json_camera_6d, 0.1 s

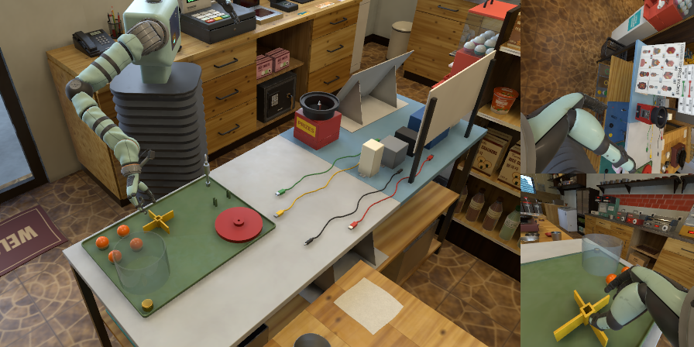R -367 107 1452, 55 76 35, -31 58 -75, 27, tips 13 12 104, 13 67 105, 5 36 62. L -128 -764 2093, 34 64 -69, -39 -57 -72, 81, tips 13 10 103, 18 -89 104, 3 -90 105. Base. Camera 1063, 1 -79 -62
{"right": {"position": [-0.367, 0.107, 1.452], "rotation": [0.772, -0.305, -0.558, -0.315, 0.580, -0.751], "gripper": 0.027, "thumb": [0.013, 0.012, 0.104], "index": [0.013, 0.067, 0.105], "middle": [0.005, 0.036, 0.062]}, "left": {"position": [-0.128, -0.764, 2.093], "rotation": [0.859, -0.509, -0.058, -0.387, -0.570, -0.724], "gripper": 0.081, "thumb": [0.013, 0.010, 0.103], "index": [0.018, -0.089, 0.104], "middle": [0.003, -0.090, 0.105]}, "base": [0.000, 0.000, 0.000]}

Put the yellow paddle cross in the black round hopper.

{"right": {"position": [-0.363, 0.111, 1.454], "rotation": [0.772, -0.304, -0.559, -0.315, 0.580, -0.751], "gripper": 0.028, "thumb": [0.013, 0.011, 0.104], "index": [0.013, 0.067, 0.105], "middle": [0.005, 0.036, 0.062]}, "left": {"position": [-0.129, -0.764, 2.093], "rotation": [0.859, -0.508, -0.058, -0.387, -0.571, -0.725], "gripper": 0.081, "thumb": [0.013, 0.010, 0.103], "index": [0.018, -0.089, 0.104], "middle": [0.003, -0.089, 0.105]}, "base": [0.000, 0.000, 0.000]}
